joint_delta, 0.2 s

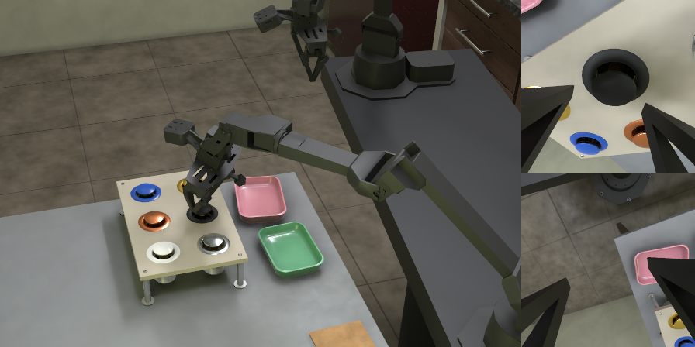R joints 51 9 78 -1 93 50, 316 -155 256, 0 -1 -100, -2 100 -1, 66. L joints 38 52 37 1 70 3, 565 69 111, 27 -23 -94, 59 81 -3, 58. Camera 671 1409 1131, -13 -80 -58, -99 15 1

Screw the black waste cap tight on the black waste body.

L529501502392501788500
